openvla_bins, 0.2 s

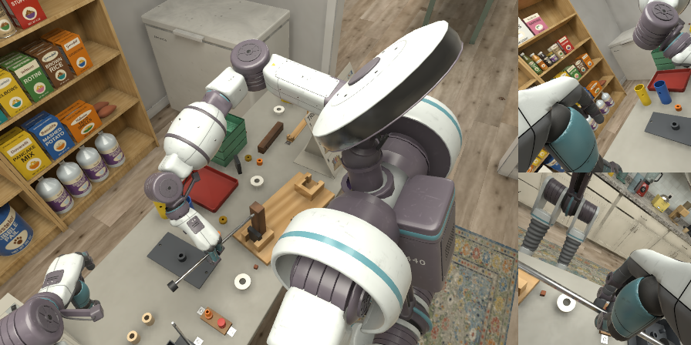R -144 235 1011, 3 67 74, 71 51 -49, 4, tips 21 45 153, 34 69 154, 9 70 154. L -389 259 798, 1 47 88, 34 83 -45, 47, tips 21 -11 153, 21 -104 154, 9 -54 93. Base. Camera 1907, -6 -65 -76

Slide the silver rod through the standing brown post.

131 126 130 128 128 128 0 128 128 128 128 128 128 128 128 128 128 128 128 128 128 128 102 128 128 128 128 128 128 128 128 128 128 128 128
